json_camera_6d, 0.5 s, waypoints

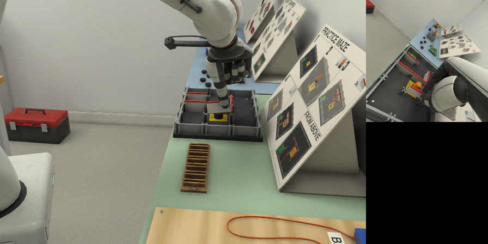R 111 -60 1008, 15 87 47, 17 -49 85, 0, tips 22 57 176, 24 78 178, 9 64 89, -14 61 79, -31 59 72. Camera 442, 1 -91 -41
{"arm": {"position": [0.111, -0.060, 1.008], "rotation": [-0.974, 0.053, 0.222, 0.168, -0.492, 0.855], "gripper": 0.000, "thumb": [0.022, 0.057, 0.176], "index": [0.024, 0.078, 0.178], "middle": [0.009, 0.064, 0.089], "ring": [-0.014, 0.061, 0.079], "little": [-0.031, 0.059, 0.072]}}

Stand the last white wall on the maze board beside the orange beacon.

{"arm": {"position": [0.110, -0.052, 1.011], "rotation": [-0.976, 0.033, 0.213, 0.170, -0.487, 0.857], "gripper": 0.000, "thumb": [0.024, 0.075, 0.169], "index": [0.026, 0.062, 0.171], "middle": [0.009, 0.064, 0.089], "ring": [-0.015, 0.062, 0.079], "little": [-0.030, 0.059, 0.073]}}
